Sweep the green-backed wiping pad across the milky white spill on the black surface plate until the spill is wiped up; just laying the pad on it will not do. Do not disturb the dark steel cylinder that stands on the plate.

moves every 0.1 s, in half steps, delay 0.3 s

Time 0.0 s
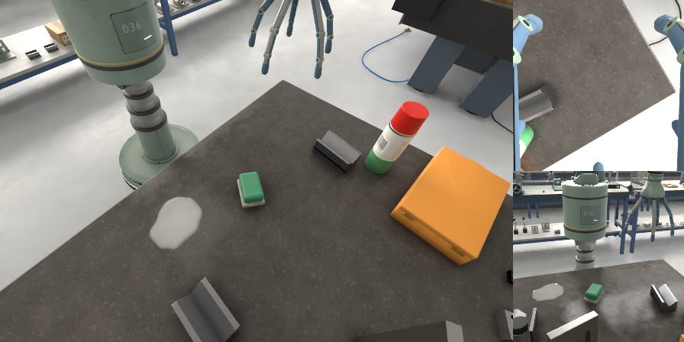C554 R524583398500600500563500578182t500400692i595469692m559581692r441581692l405469692e479490419

hold
R496500491499502498500t500506500i494502500m497495500r503495500l506502500
R492502477497506499500t500512500i489504500m493491500r507491500l511504500
R486506461494512499500t500511500i489503500m493491500r507491500l511503500
R485512452492514498500t500508500i490503500m494491500r506491500l510503500
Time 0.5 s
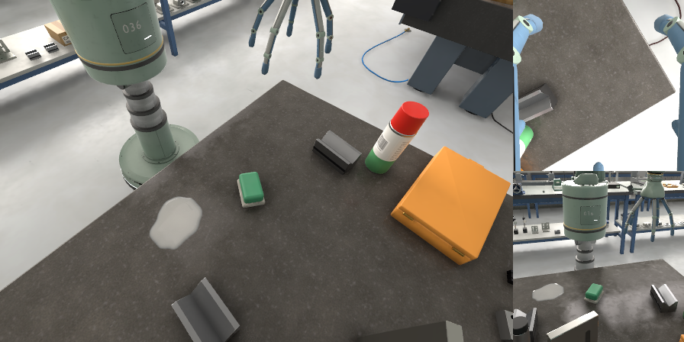C554 R524583398500600500563500578182t500400692i595469692m559581692r441581692l405469692e479490419

R481514447491516497500t500505500i490503500m494491500r506491500l510503500
R481518447493516497500t500505500i490503500m494491500r506491500l510503500
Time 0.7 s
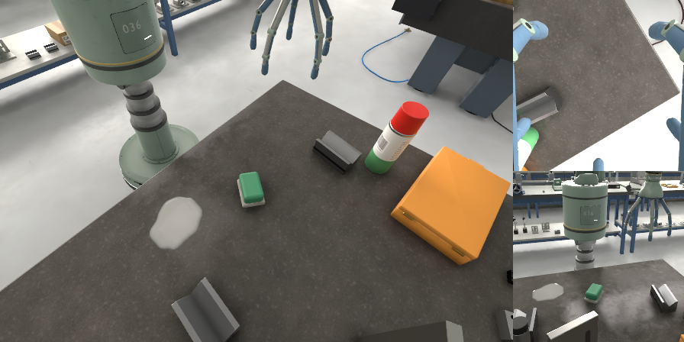C554 R523583395500600499565501576168t500410692i586472692m553573692r447573692l415472692e478490419

R481520447493516497500t500506500i490503500m494491500r506491500l510503500
R484520448491516497500t500508500i490503500m494491500r506491500l510503500
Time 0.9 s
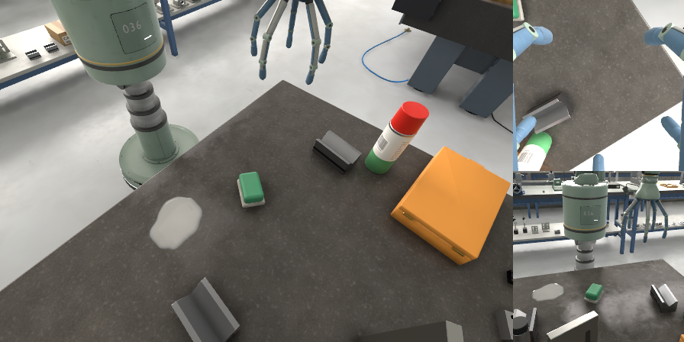C554 R521584389501600496569503572156t500415692i579474692m549568692r451568692l421474692e477490417

R483520449491516497500t500508500i490503500m494491500r506491500l510503500
R483522449492516496500t500509500i489503500m493491500r507491500l511503500
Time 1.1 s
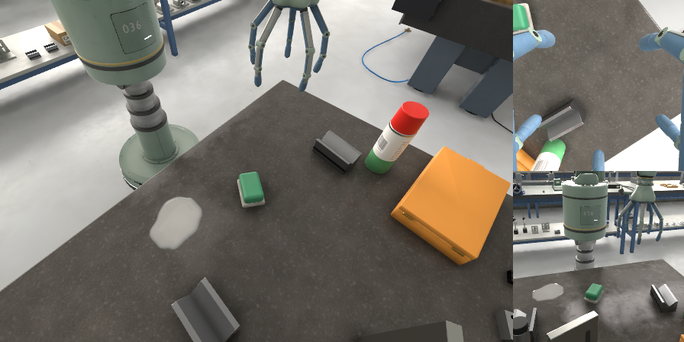C554 R519586384501600494573503568144t500418692i573476692m545562692r455562692l427476692e476491415

R483524449492516496500t500509500i489503500m494491500r506491500l511503500
R483524449492516496500t500509500i496501500m497496500r503496500l504501500
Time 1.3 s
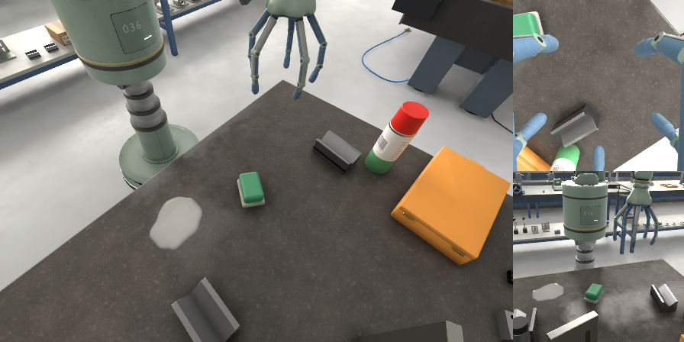C554 R518589378502600490577504563130t500424692i566479692m541556692r459556692l434479692e475492412

R482526452491516497500t500509500i496501500m498497500r502497500l504501500
R482528452492516496500t500509500
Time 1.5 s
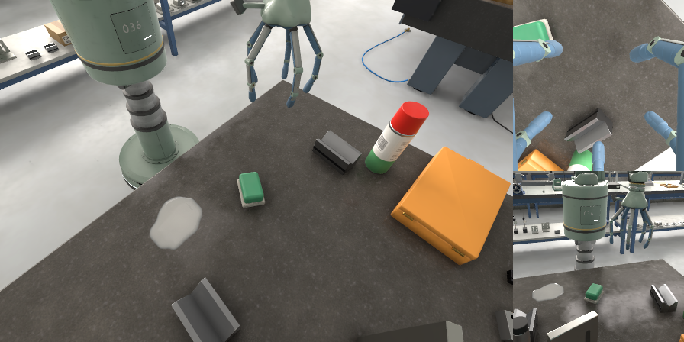C554 R516591372503599488581505559117t500430692i559481692m536550692r464550692l441481692e474494410

R483528453491514494500t500509499i482506498m489485498r511485498l518506498
R482530452491516494500t500499500i499500500m500499500r500499500l501500500
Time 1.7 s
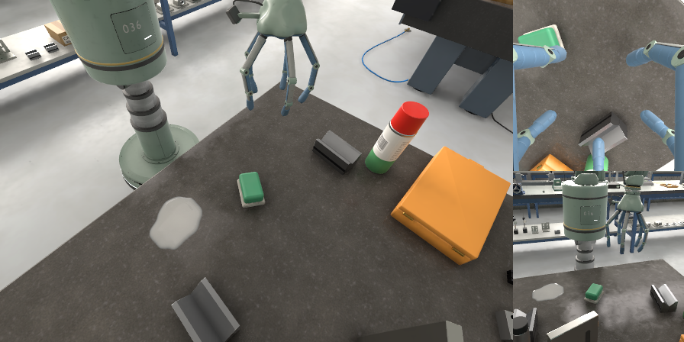C554 R514594367503599485584505554108t500436692i556482692m534547692r466547692l444482692e473495408

R480532453492516496500t500503500i499500500m500499500r500499500l501500500
R485532452491516494500t500499500i508497500m505507500r495507500l492497500
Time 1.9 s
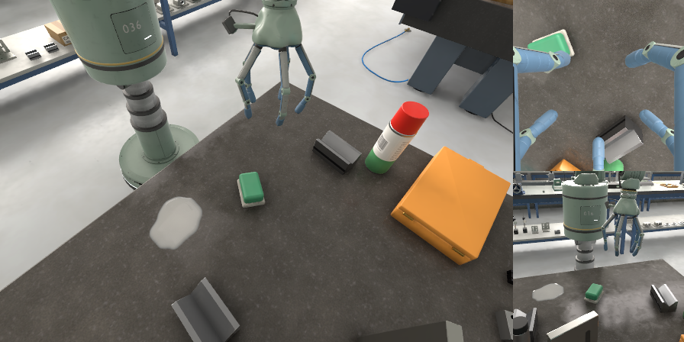C554 R512596361504598482587505549101t500442692i553483692m533545692r467545692l447483692e472497406

R485532452491514494500t500501500
R484530455493514493500m502503500r498503500
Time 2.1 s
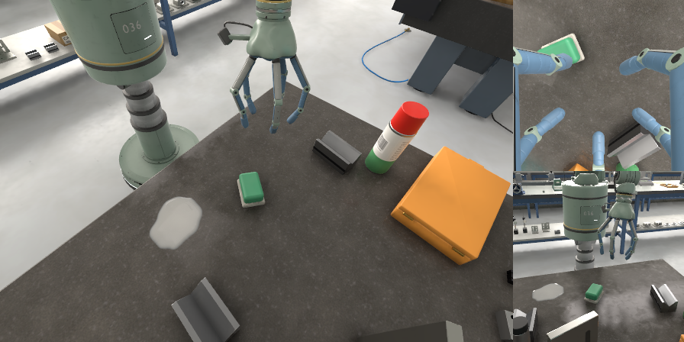C554 R510600356505598479590505543093t500442692i548484691m530541691r470541691l452484691e471499403

R486530454493516493500
R483532453491516494500
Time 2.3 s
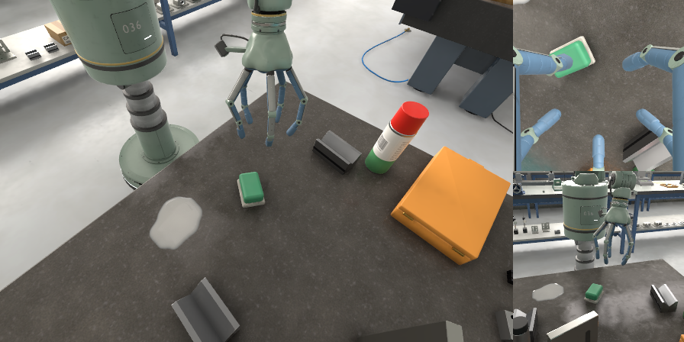C554 R509603351505597476592504538097t500444691i551483691m532544691r468544691l449483691e470503401

R481536455492514496500
R481536455494512494500
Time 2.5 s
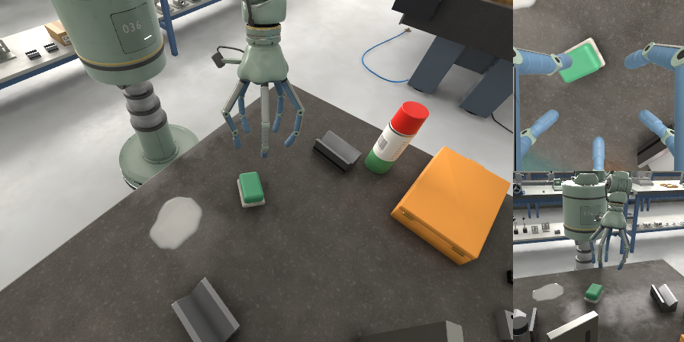C554 R508606346506596474594503533100t500444692i553483691m533545691r467545691l447483691e469506399

R487532458
R491522465
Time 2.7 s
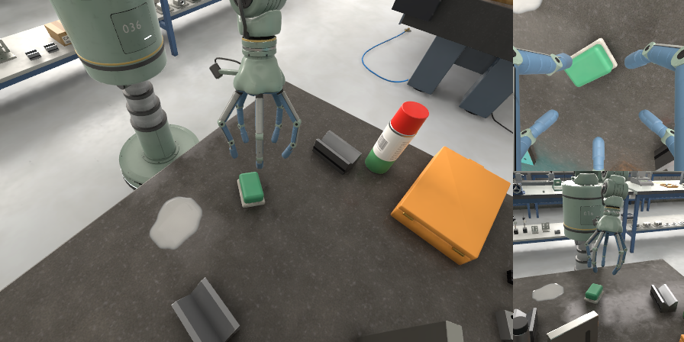C554 R506610341507595471596502527100t500444692i553483691m533545691r467545691l447483691e468509397

R494516477
hold
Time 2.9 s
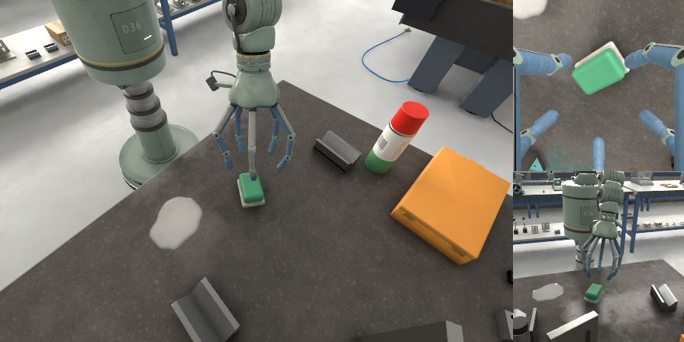C554 R504614336507595469597500523100t500444692i553483691m533545691r467545691l447483691e467513394

hold
R500498500
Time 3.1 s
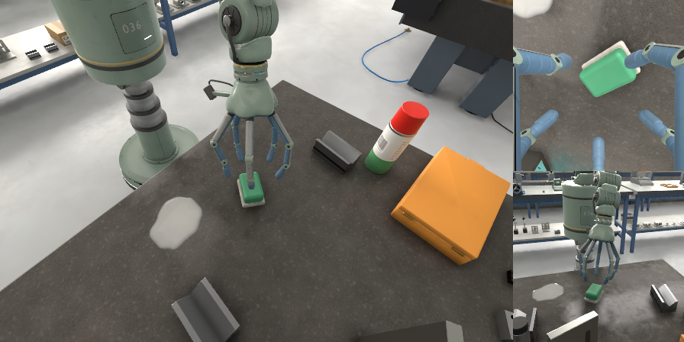C554 R503616333507595469597500523100t500444692i553483691m533545691r467545691l447483691e466517392

hold
R500504500500502500500
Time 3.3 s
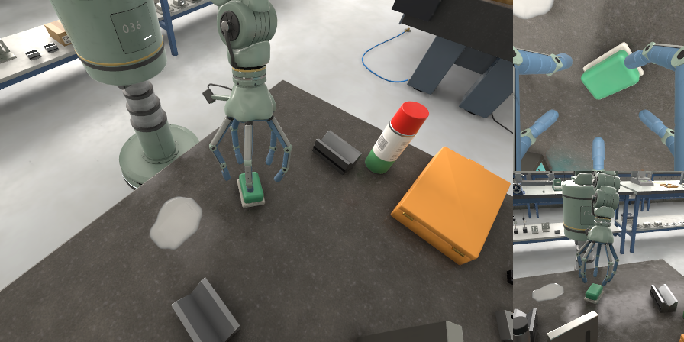C554 R503616332507595469597500523100t500444692i553483691m533545691r467545691l447483691e466519391

R497516502
R496532505500502500500
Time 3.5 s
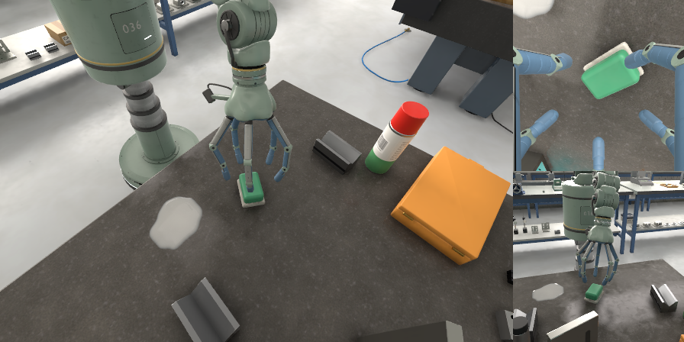C554 R503616332507595469597500523100t500444692i553483691m533545691r467545691l447483691e465518391

R498538504
R498538501
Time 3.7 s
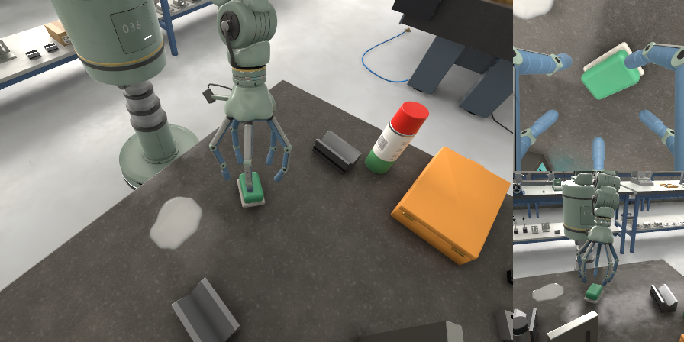C554 R503617332507595469597500523100t500444692i553483691m533545691r467545691l447483691e466519391

R500534500
R498532501
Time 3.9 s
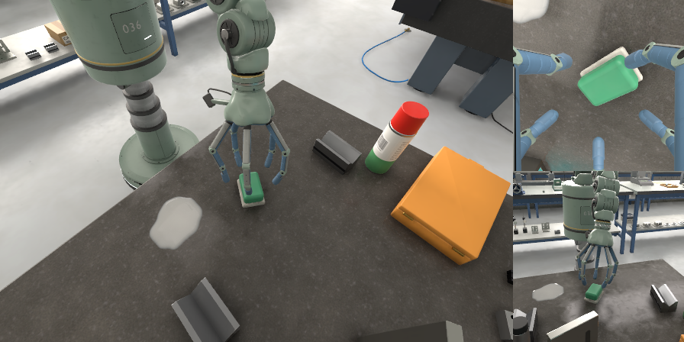C554 R502621333507595469598500522100t500444692i553483691m533545691r467545691l447483691e466520391

R500528500
R500522500
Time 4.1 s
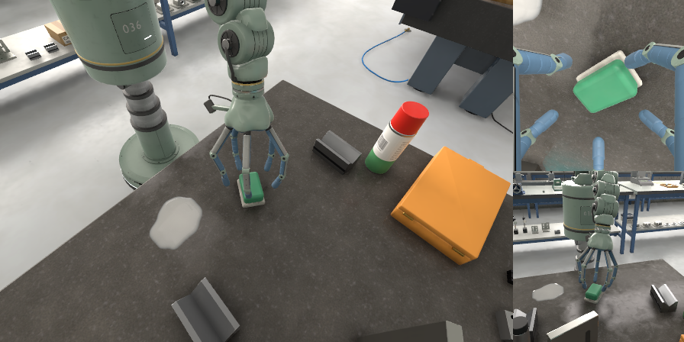C554 R502624333507595469598500522100t500444692i553483691m533545691r467545691l447483691e466524391

R500512500
hold
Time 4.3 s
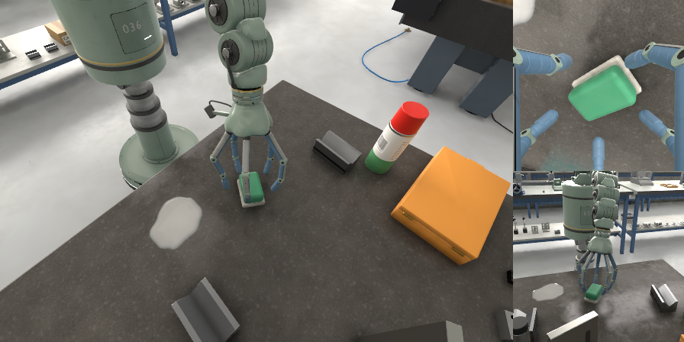C554 R502628333507595469598500522100t500444692i553483691m533545691r467545691l447483691e466527391

hold
Rt500503500i497501500m498497500r502497500l503501500
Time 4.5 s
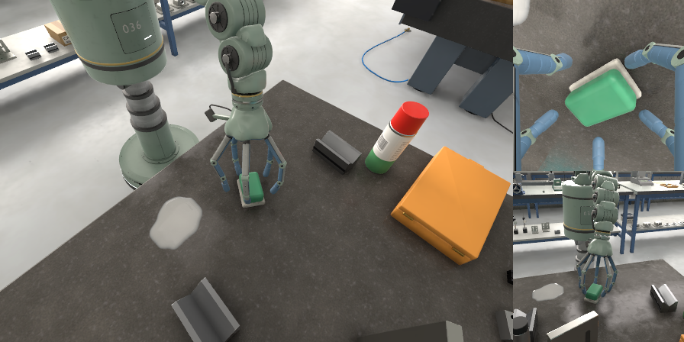C554 R502630333507595469598500522100t500444692i553483691m533545691r467545691l447483691e466529391

Rt500505500i495502500m497496500r503496500l505502500
Rt500505500m497496500r503496500
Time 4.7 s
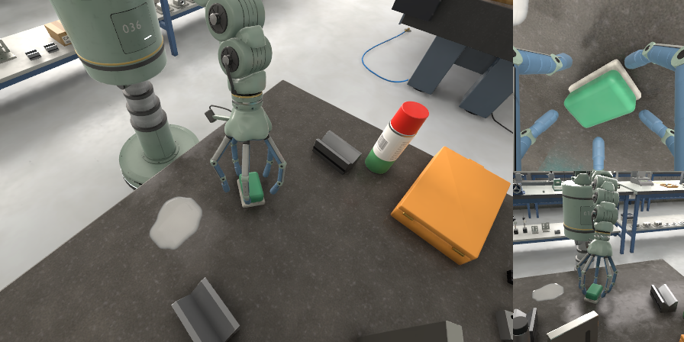C554 R502630333507595469598500522100t500444692i553483691m533545691r467545691l447483691e466529391

Rt500505500i495502500m497496500r503496500l505502500
Rt500505500i495501500m497496500r503496500l505501500
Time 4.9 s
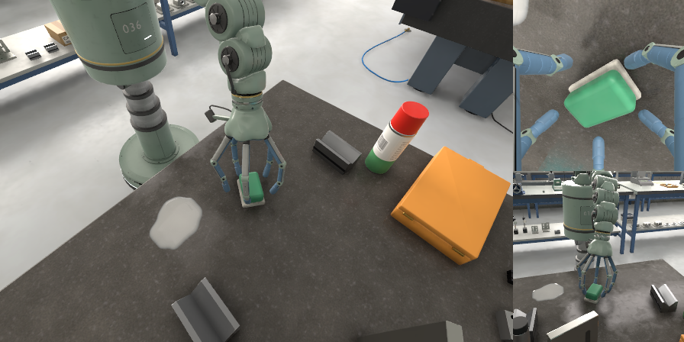C554 R502630333507595468598500522096t500446692i551483691m532544691r468544691l448483691e466529391

Rt500505500i495501500m497496500r503496500l505501500
Rt500505500i496501500m497496500r503496500l504501500
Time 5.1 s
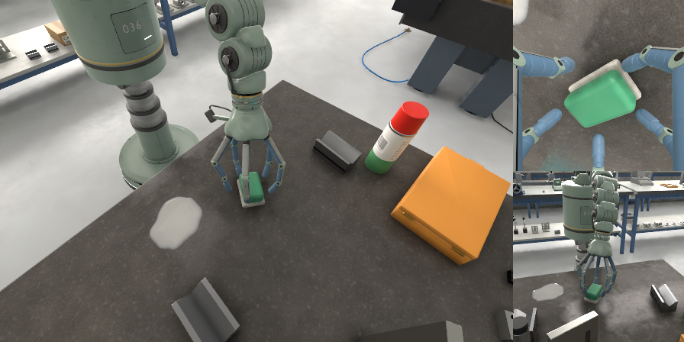C554 R502630333507595468598500522090t500449692i548484691m530541691r470541691l452484691e466529391

Rt500505500i496501500m497496500r503496500l504501500
Rt500505500i496501500m497496500r503496500l504501500
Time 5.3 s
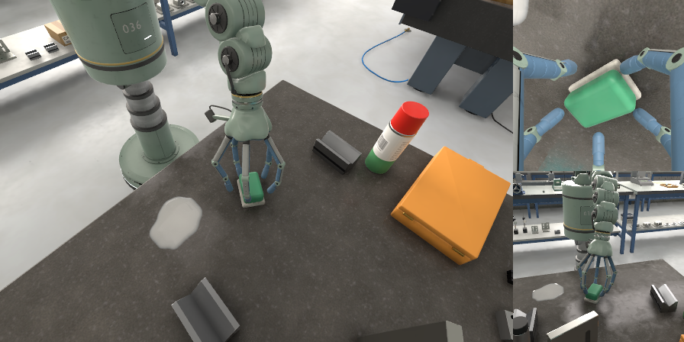C554 R502630333507595468598500522083t500453692i545485691m528539691r472539691l455485691e466529391

Rt500505500i501500500m497496500r503496500l504501500
Rt500505500m497496500r503496500l504501500
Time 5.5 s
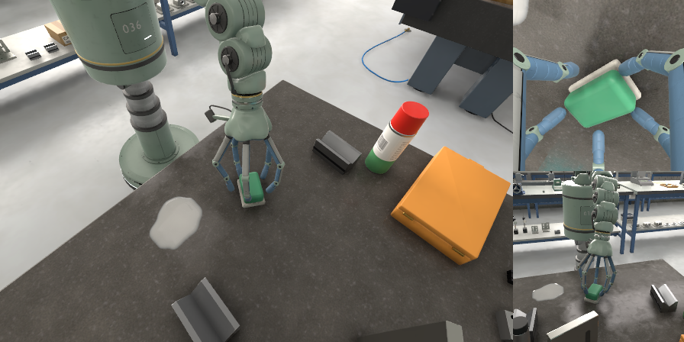C554 R502630333507595468598500522077t500456692i543486691m526536691r474536691l457486691e466529391

Rt500506500m497496500r503496500l504501500
Rt500506500m497496500r503496500l504501500
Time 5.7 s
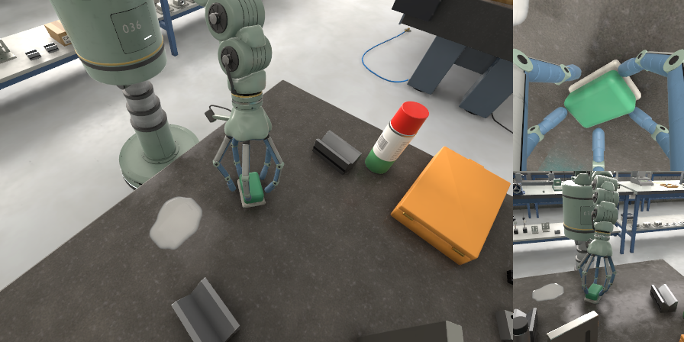C554 R502630333507595468598500522071t500459692i543486691m525534691r475534691l458486691e466529391

Rt500506500m497496500r500499500l504501500
Rt500506500m500501500l500500501
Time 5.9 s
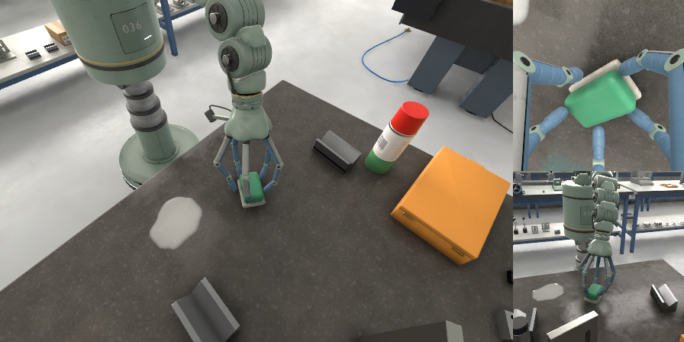C554 R502630333507595468598500522064t500463692i544486691m523531691r477531691l459487691e466529391

Rt500506500l500500501
Rt500506500l501500500
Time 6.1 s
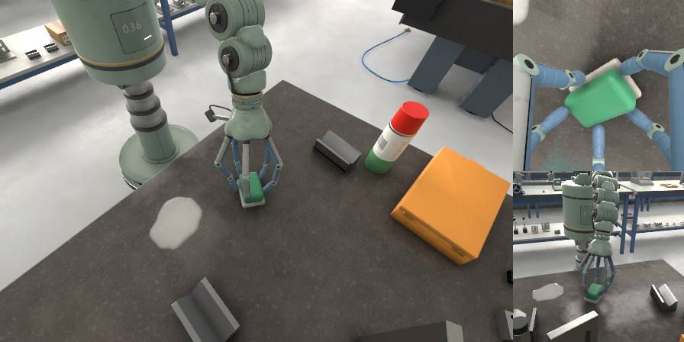C554 R502630333507595468598500522059t500467692i544486691m522530692r478530692l459487691e466529391

Rt500502499i498501500m498497499r502497499l503501499
Rt500508497i487504498m491488497r509488497l514505497
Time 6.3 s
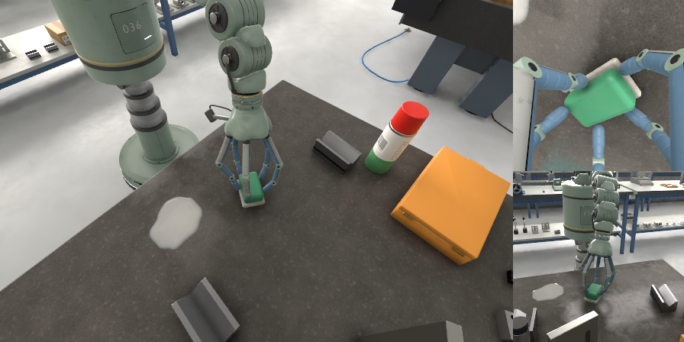C554 R502630333507595468598500522057t500471692i544486691m522530692r478531692l459487692e466529391

Rt500515494i478507495m486480493r515480493l524508494
R499498498t500519493i474509494m484478492r516477492l529510492
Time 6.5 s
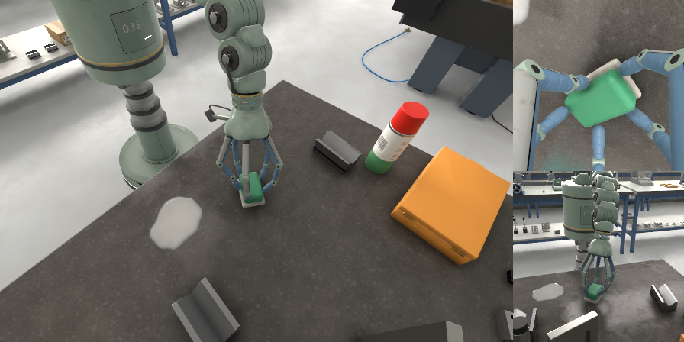C554 R502630333507595468598500522057t500473692i544486691m522531692r477531692l459487692e466529391

R492488496500494500500m485480493
R486478490500486500500r514480492
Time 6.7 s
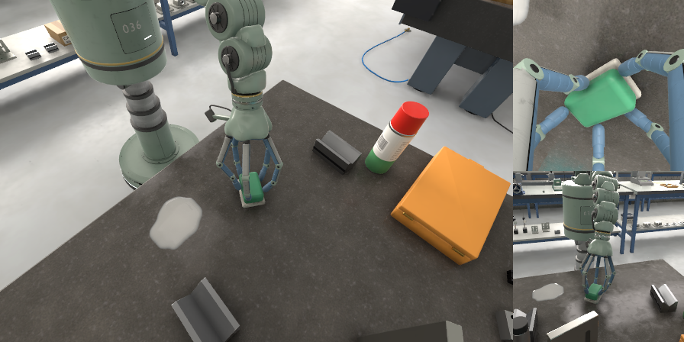C554 R502630333507595468598500522053t500473691i543486691m521529691r479529691l459487691e466529391

R472472483500476500500t500519493i476507494l528509492
R458478477500470500500i476507494r514480493
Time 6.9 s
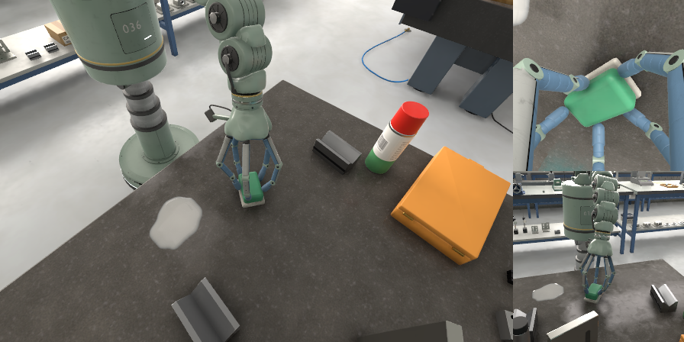C554 R502630333507595468597500523051t500473691i542486691m520528691r480528691l459487691e466529391

R451484473500468500500i475507494m486481493r513480493
R448492472502468499500i475507494r513479493
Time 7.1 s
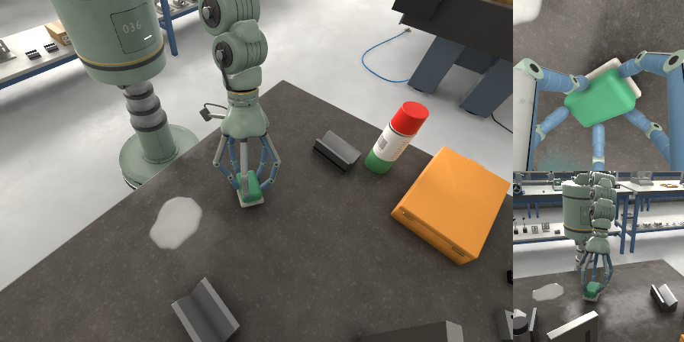C554 R500627331509595469596500529051t500473691i542487691m520527691r480528691l459487691e464526390

R448504470502468499500i475506494r513479493
R452512472500470500500i475506494r513479493l528508492
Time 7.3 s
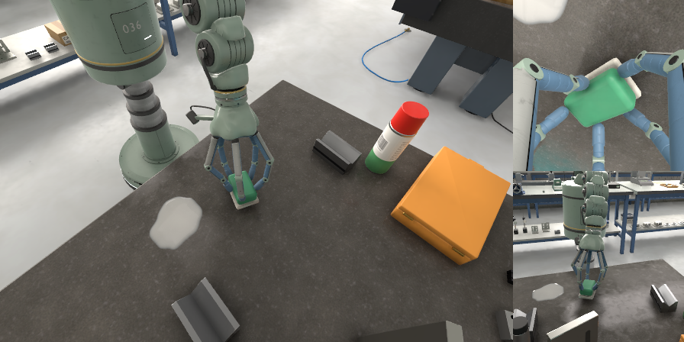C554 R496625329513594470592500540051t500473691i541487691m520527691r480528691l459487691e460522387

R463518481500476500500i475506494r512479493l528508492
R475518488500484500500i475506494r512479493l529508492
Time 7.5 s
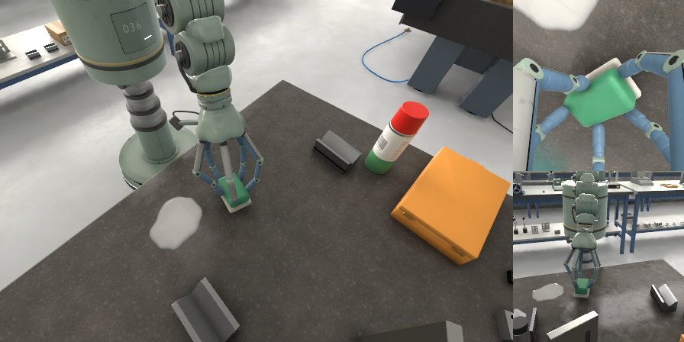C554 R491624326516595472587500550051t500473691i541487691m520527691r480528691l459487691e454519383

R488512493i475505494r512479493l529508492
Ri475505494r512479493l529508492
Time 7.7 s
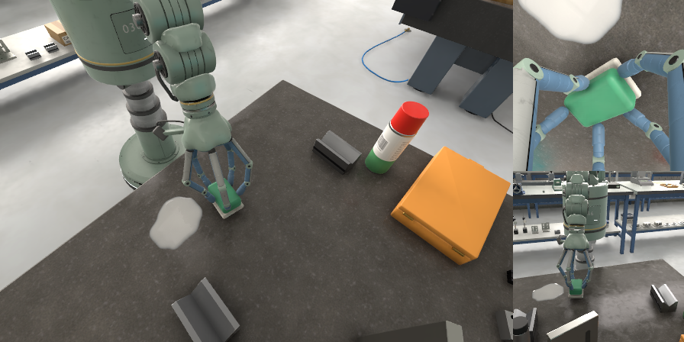C554 R486626323519594473581500559051t500473691i541487691m520527691r480528691l459487691e448520380

Ri475505494r511478493l529508492
Ri475505494r511478493l529508492
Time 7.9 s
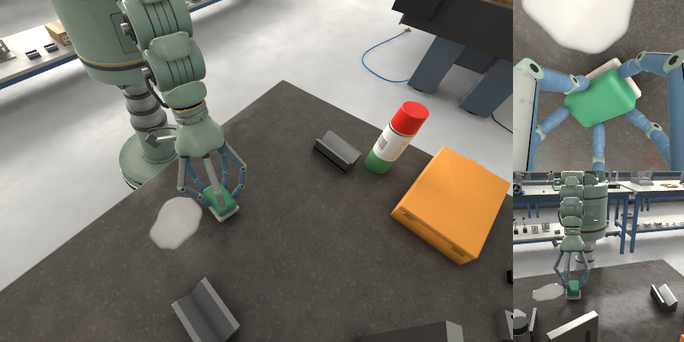C554 R484628322520595474578500562051t500473691i541487691m520527691r480528691l459487691e445522378

R500500500i475504494r511478493l529508492
R497504499i475504494r511478493l529507492
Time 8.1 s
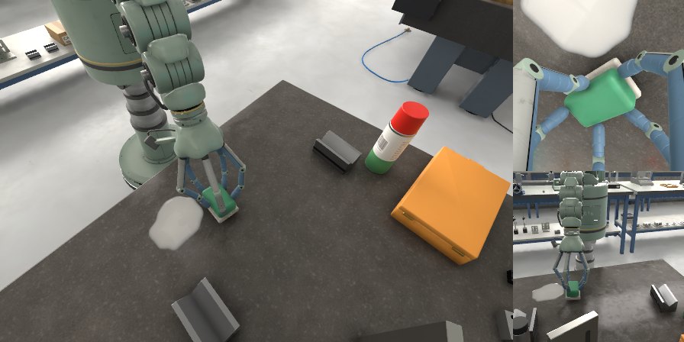C554 R484628322520595474578500563051t500473691i541487691m520527691r480528691l459487691e444522377

R493510497i475504494r511478493l529507492
R490514492i475504494m486482493r510478493l529507492
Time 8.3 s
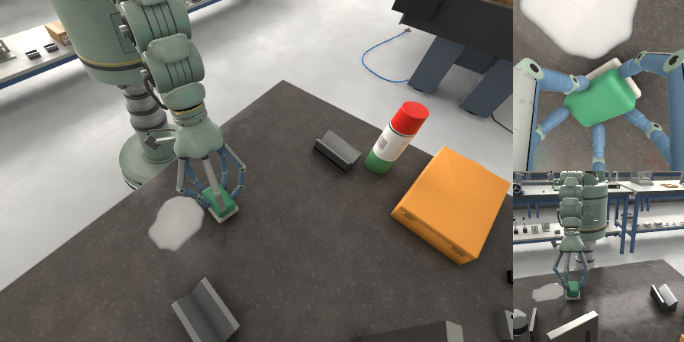C554 R484628322520595474578500563051t500473691i541487691m520527691r480528691l459487691e444522377

R488514489i475504495m486482494r510478493l529507492
R484510487i475503495m486482494r510478493l529507492
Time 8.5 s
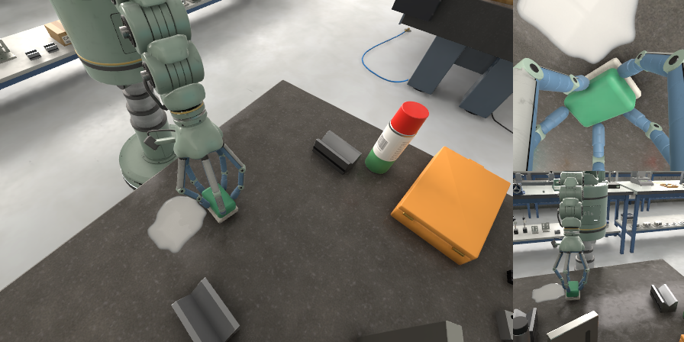C554 R484628322520595474578500563051t500473691i541487691m520527691r480528691l459487691e444523377

R478508486i475503495m486482494r510478493l529507492
R476508485i475503495m486482494r510477493l529507492
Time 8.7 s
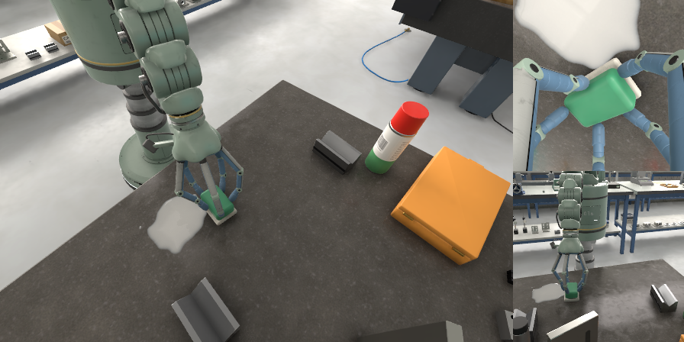C554 R483630321520595474578500563051t500473691i541487690m520528691r480528691l459487691e444524377

R476508485i475503495m486482494r510477493l529507492
R478508486i475503495m486483494r510477493l529507492
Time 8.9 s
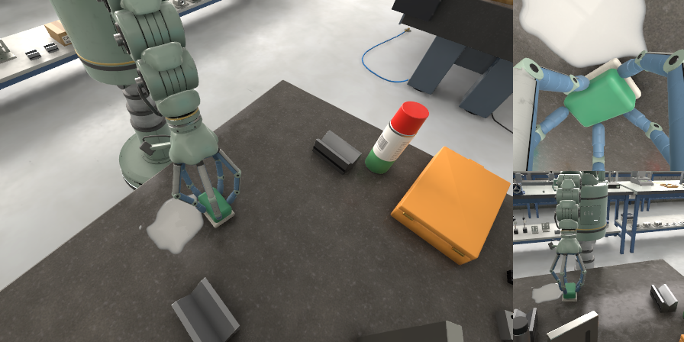C554 R481630320520594474578501563051t500473691i541487690m520528691r480528691l459487691e443525376

R478508486i475503495m486483494r510477493l529507492
R477508487i475503495m487483494r510477493l529507492
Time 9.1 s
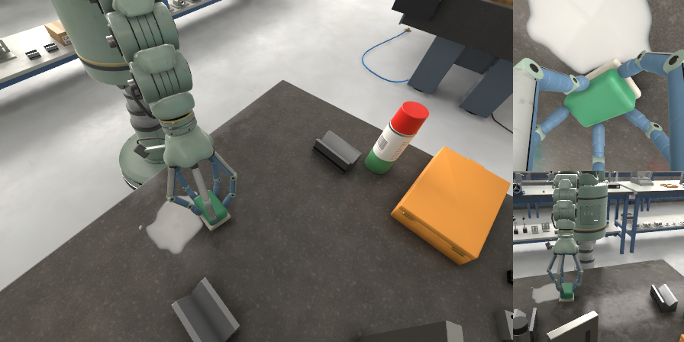C554 R479630318520594474578501563051t500473691i541487690m520528691r480528691l459487691e441525375

R477508487i475502495m487483494r509477493l529507492
R479508487i476502495m487483494r509477493l529507492
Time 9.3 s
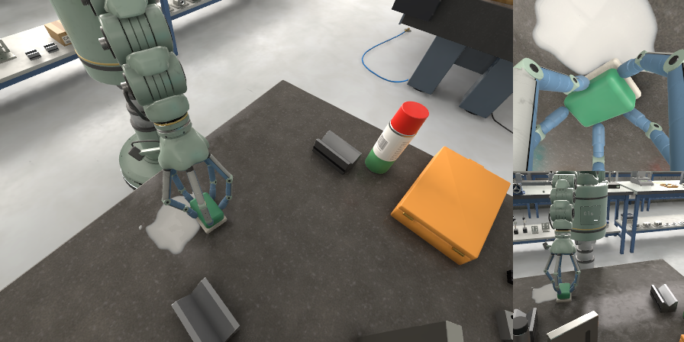C554 R477630316520595474578501563051t500473691i541487690m520528691r480528691l459487691e440526374

R479508487i476502495m487483494r509477493l529507492
R478508486i476502495m487484494r509477493l529507492
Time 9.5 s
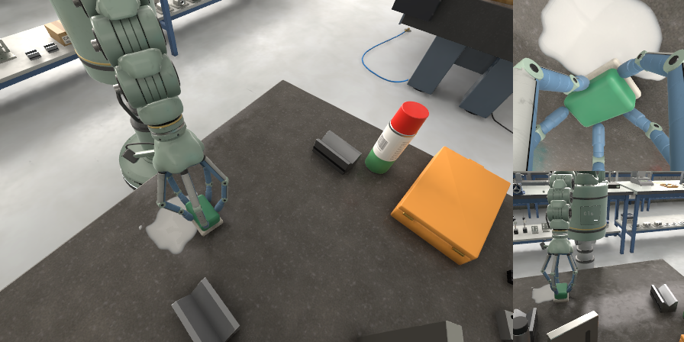C554 R475630315520595474578501563051t500473691i541487690m520528691r480528691l459487691e438526373

R477508484i476502495m487484494r509477493l529507492
R480508485i476502495m487484494r509477493l529507492
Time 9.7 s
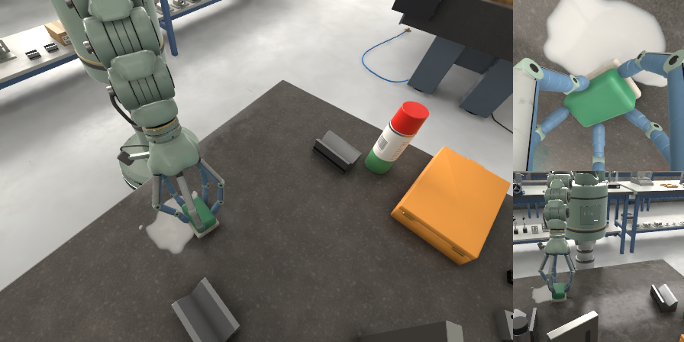C554 R473630313520595474578501563051t500473691i541487690m520528691r480528691l459487691e436527372

R481508486i476502495m487484494r509477493l529507492
R482508488i476501495m487484494r509477493l529507492
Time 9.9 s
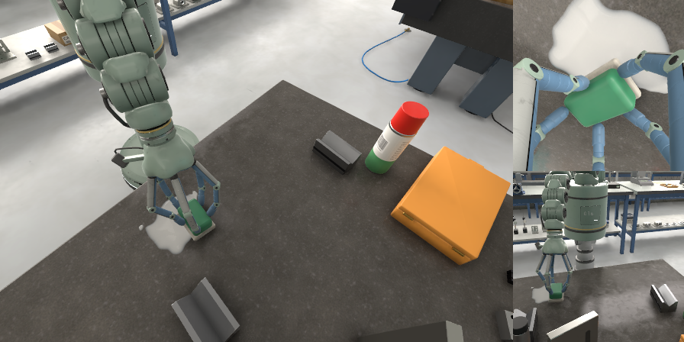C554 R471630312520594474578501562051t500473691i541487690m520528691r480528691l459487691e435527371

R481508489t499519493i476501495m487484495r508477493l530506492
R479508487t499519493i476501495m487485495r508477493l530506492
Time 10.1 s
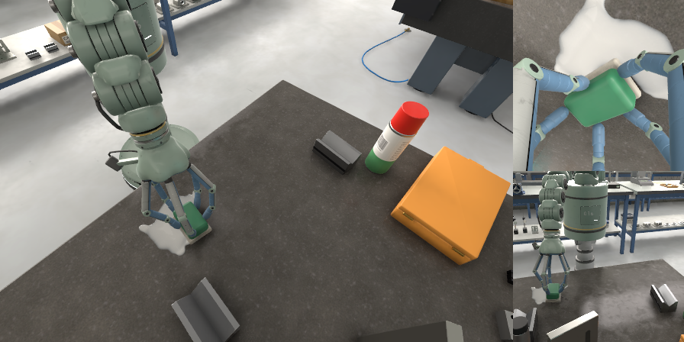C554 R469630310520594474578501562051t500473691i541487690m520528691r480528691l459487691e433528370

R479508487t499519493i476501495m487485495r508477493l530506492
R481508486i476501495m487485495r508477493l530506492
